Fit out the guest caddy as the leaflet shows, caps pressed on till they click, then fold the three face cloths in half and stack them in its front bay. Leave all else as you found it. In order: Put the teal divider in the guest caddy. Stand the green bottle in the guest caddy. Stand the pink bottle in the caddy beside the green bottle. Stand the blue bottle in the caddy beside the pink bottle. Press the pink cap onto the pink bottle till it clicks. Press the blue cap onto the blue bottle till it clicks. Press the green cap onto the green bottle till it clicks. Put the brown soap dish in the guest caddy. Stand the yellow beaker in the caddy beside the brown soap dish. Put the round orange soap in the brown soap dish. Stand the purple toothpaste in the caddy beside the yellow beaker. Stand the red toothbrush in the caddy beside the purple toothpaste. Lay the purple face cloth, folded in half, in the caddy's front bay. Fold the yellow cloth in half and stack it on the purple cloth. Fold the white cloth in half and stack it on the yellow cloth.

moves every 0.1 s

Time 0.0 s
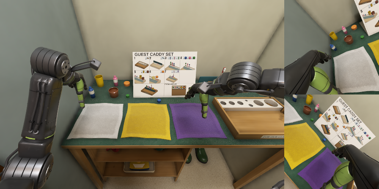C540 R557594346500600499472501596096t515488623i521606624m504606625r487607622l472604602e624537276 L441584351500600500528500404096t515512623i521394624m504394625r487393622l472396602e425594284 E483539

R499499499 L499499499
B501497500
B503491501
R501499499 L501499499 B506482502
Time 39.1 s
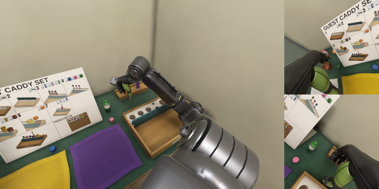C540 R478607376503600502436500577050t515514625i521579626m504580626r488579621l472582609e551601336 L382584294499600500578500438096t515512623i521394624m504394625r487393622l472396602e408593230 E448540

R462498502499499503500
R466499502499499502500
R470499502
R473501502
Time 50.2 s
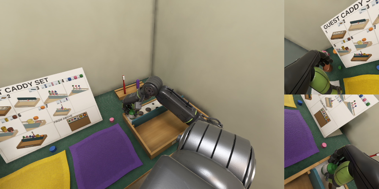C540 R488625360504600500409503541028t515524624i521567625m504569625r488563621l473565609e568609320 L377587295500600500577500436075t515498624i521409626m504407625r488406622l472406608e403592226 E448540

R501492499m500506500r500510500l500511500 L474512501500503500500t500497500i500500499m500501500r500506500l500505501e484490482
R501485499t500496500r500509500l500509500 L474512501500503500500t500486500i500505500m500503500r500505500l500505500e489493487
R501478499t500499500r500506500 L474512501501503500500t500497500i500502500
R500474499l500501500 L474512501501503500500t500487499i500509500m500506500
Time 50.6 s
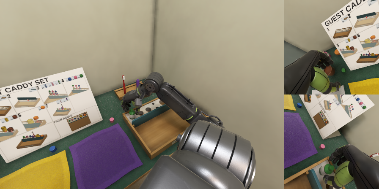C540 R489619360504600501409503542042t515518624i521575625m504575625r488575622l472578609e568607323 L364593297500600499574500433052t515484625i521418625m504415625r488417622l473416609e399589220 E448540

R500474498 L474512502501503500500t500504500i500501500
R500475498 L474512502501502500500m500502500
R501476498 L474512501501502500500
R501480499 L474512501501503501500
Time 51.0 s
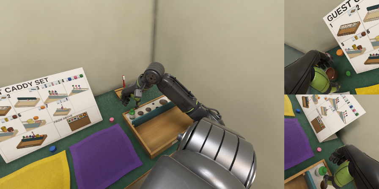C540 R489610360504600501409503541042t515518624i521575625m504575625r488576622l472578609e567602328 L354598298501600500572499430052t515486625i521420625m504419625r488418622l473416609e398587220 E448540

R500486499 L474512502501503501500
R500492499 L474512502500502500500
L476511501500502500500
L482509501501502501500
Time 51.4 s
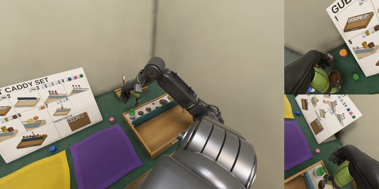C540 R489605360504600501409503542042t515518624i521575625m504575625r488576622l472578609e567600330 L342605299501600499568499427054t515487625i521419625m504419625r488418622l473416609e397582222 E448540

L488505500
L494502499
L499500498500500500500
R500499498
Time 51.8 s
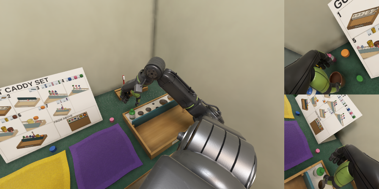C540 R489606360504600501409503542042t515518624i521575625m504575625r488576622l472578609e567600330 L338606300500600500568500426054t515487625i521419625m504419625r488418622l473416609e397581223 E448540

hold
L500499499
hold
R500496499e499498500 L500496499e500496500
R500490499e499491500 L500489498e500489500
R501482499e499483500 L500481498e500482500
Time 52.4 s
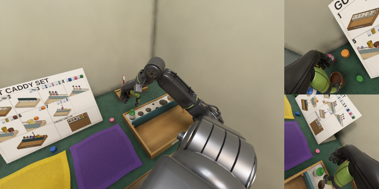C540 R489606360504600500409503542042t515518624i521575625m504575625r488576622l472578609e566600330 L338606300500600500568500426054t515487625i521419625m504419625r488418622l473416609e397581223 E448540

R501477498e499479501 L500477499e500479500
R500478498e499480501 L501479499e500480501
R500485499e500484500 L501485498e501484500
R500493499e500492499
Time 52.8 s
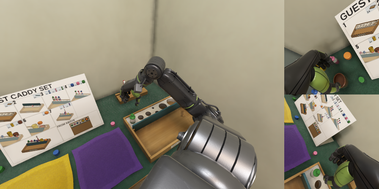C540 R489605360504600501409503542042t515518624i521575625m504575625r488576622l472578609e566600330 L338606300500600500568500426054t515487625i521419625m504419625r488418622l473416609e397581223 E448540

L500499498
hold
hold
hold
hold
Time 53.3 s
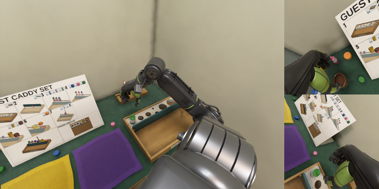C540 R489606360504600501409503542042t515518624i521575625m504575625r488576622l472578609e566601330 L338607300500600500568500426054t515487625i521419625m504419625r488418622l473416609e397581223 E448540

L500499498
L499499497 B500500498
L499499495 B500500497
L499498494 B500501496
L499499494500499500500 B500501496
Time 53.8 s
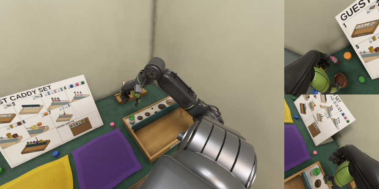C540 R489606360504600501409503542042t515518624i521575625m504575625r488576622l472578609e566600330 L338606298500600500568500427054t515487625i521419625m504419625r488418622l473416609e396581222 E448540

L498499493 B500501495
L498499492500498500500 B500501494
L497499491 B499501492
L497499489500498500500 B499501491
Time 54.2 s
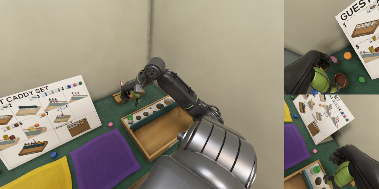C540 R489606360504600501409503542042t515518624i521575625m504575625r488576622l472578609e566600330 L337607295500600500570500428054t515487625i521419625m504419625r488418622l473416609e396582220 E448540

L497498488 B500501491
L496498488501498500500 B500501490
L495500487500498500500 B500502489
L496500486500497500500 B500502488
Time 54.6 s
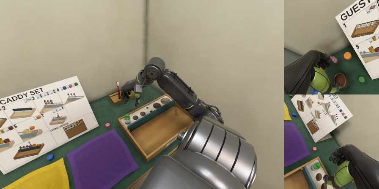C540 R489606360504600500409503542042t515518624i521575625m504575625r488576622l472578609e566600330 L335607290500600500572500430054t515487625i521419625m504419625r488418622l473416609e395584216 E448540

L496499485500497500500 B500502487
L495499484500497500500 B499502486
L495498483500497500500 B499502485
L496498482500497500500 B499502485
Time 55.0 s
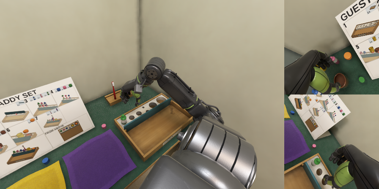C540 R489606360504600501409503542042t515518624i521575625m504575625r488576622l472578609e566601330 L333606284500600500575500434054t515487625i521419625m504419625r488418622l473416609e394585212 E448540

L495499482500497500500 B500502484
L495499481500497500500 B500502483
L495500480500497500500 B500502482
L495499479500497500500 B499503482
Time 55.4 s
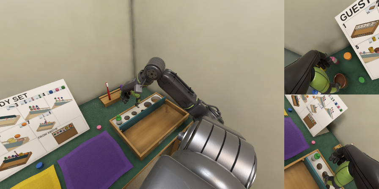C540 R489606360504600500409503542042t515518624i521575625m504575625r488576622l472578609e566601330 L330607276500600500578500437054t515487625i521419625m504419625r488418622l473416609e394587207 E448540

L495499478500496500500 B499503481
L496498477500496500500 B499503481
L496499476500496500500 B500502480
L495499476500496500500 B500503479
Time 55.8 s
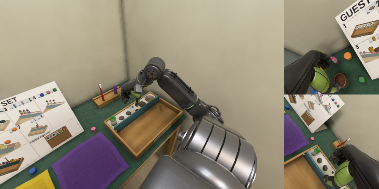C540 R489606360504600501409503542042t515518624i521575625m504575625r488576622l472578609e566601331 L328606267499600500581501442054t515487625i521419625m504419625r488418622l473416609e393589201 E448540

L496500476500496500500 B499503478
L497499476500496499500 B499503478
L497498473500495499500 B499503478
L497499474500495500500 B500503477
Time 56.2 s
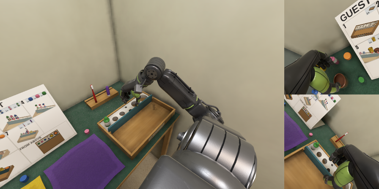C540 R489606360504600501409503542042t515518624i521575625m504575625r488576622l472578609e566601331 L326606256500600500585500448054t515487625i521419625m504419625r488418622l473416609e393591194 E448540

L497500474500496500500 B500503477
L497499473500496500500 B499503476
L498499472500495500500 B499503476
L500499471500495500500 B499504476
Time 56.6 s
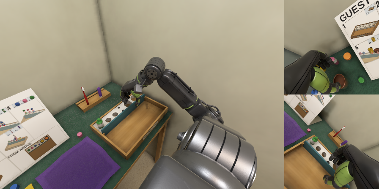C540 R489606360504600501409503542042t515518624i521575625m504575625r488576622l472578609e566601331 L325607245500600500589500454054t515487625i521419625m504419625r488418622l473416609e394593186 E448540

L500498472500495500500 B499504476
L499499472500495500500 B499503475
L500500471500495500500 B500503475
L501499472500495500500 B500504475
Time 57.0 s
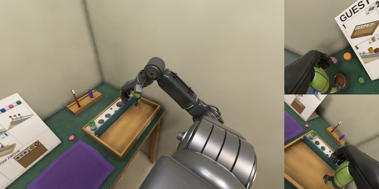C540 R489606360504600501409503542042t515518624i521575625m504575625r488576622l472578609e566601330 L325607235500600500591500460054t515487625i521419625m504419625r488418622l473416609e395594178 E448540

L501499472500495500500 B499504474
L501499470500495500500 B499503474
L503498470500495500500 B499503474
L504499472500495500500 B499504475
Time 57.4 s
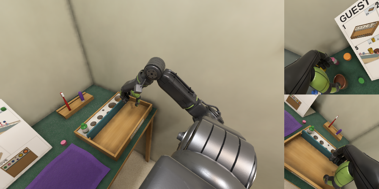C540 R489606360504600501409503542042t515518624i521575625m504575625r488576622l472578609e566601330 L325606223499600500594501467054t515487625i521419625m504419625r488418622l473416609e398595170 E448540

L504499472500495500500 B499504475
L503499471500495500500 B500504475
L504499471500495499500e507497478 B500503474
L505499472500495499500 B499503474
